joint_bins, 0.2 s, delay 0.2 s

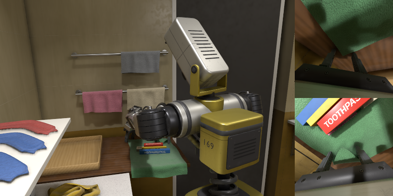R joints 75 16 -86 68 77 -85 97, 523 -73 19, -1 0 -100, 71 70 0, 71. L joints 74 -8 -68 19 45 -71 57, 661 91 16, 31 16 -94, -46 89 0, 51. Torso joints 411. Base. Camera -528 501 571, 89 -41 -23, -42 -91 -3

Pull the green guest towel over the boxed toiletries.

128 128 128 128 128 128 128 164 127 130 128 133 128 126 130 96 128 128 128 128
